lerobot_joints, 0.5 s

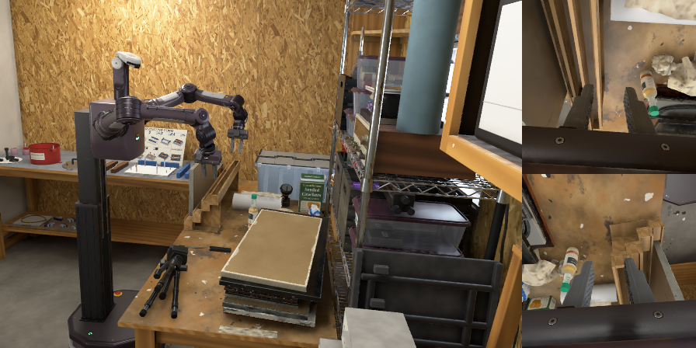R joints 124 51 -123 100 -62 31 60, 518 -199 346, 4 35 -94, -99 12 0, 34. L joints 119 40 -130 66 -74 47 18, 580 307 348, -4 -34 -94, 99 -12 0, 34. Torso joints 839. Base. Camera 806 -1975 861, -3 96 -27, 100 5 6
{"right_j1.pos": 124.2, "right_j2.pos": 50.6, "right_j3.pos": -122.8, "right_j4.pos": 99.8, "right_j5.pos": -62.4, "right_j6.pos": 31.1, "right_j7.pos": 59.7, "right_grip.pos": 31, "left_j1.pos": 119.3, "left_j2.pos": 40.5, "left_j3.pos": -130.1, "left_j4.pos": 66.2, "left_j5.pos": -73.7, "left_j6.pos": 47.0, "left_j7.pos": 17.6, "left_grip.pos": 31, "t1.pos": 838.8, "forward.pos": 0.0, "left.pos": 0.0, "turn_left.pos": 0.0}

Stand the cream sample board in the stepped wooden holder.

{"right_j1.pos": 124.3, "right_j2.pos": 50.7, "right_j3.pos": -122.7, "right_j4.pos": 100.1, "right_j5.pos": -62.5, "right_j6.pos": 31.1, "right_j7.pos": 59.9, "right_grip.pos": 31, "left_j1.pos": 119.4, "left_j2.pos": 40.7, "left_j3.pos": -130.0, "left_j4.pos": 66.6, "left_j5.pos": -73.7, "left_j6.pos": 46.9, "left_j7.pos": 17.7, "left_grip.pos": 31, "t1.pos": 838.8, "forward.pos": 71.0, "left.pos": -137.4, "turn_left.pos": -2.4}
